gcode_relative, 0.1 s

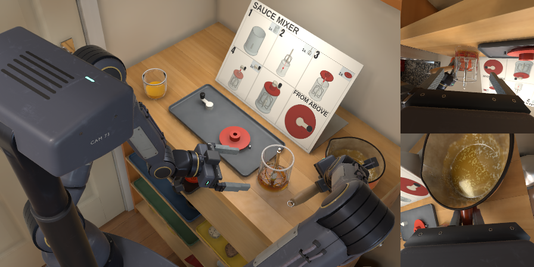R 587 -250 48, 45 23 -86, -40 -81 -42, 21. L 473 -41 86, 63 -68 -37, 73 68 0, 110. Base. Camera -186 -328 1065, 55 34 -76, 53 -85 0

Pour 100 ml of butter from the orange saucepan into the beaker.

T1 G91 G1 X0.4 Y0.3 Z-3.5 A0.1 B0.3 C0.3 S0.0
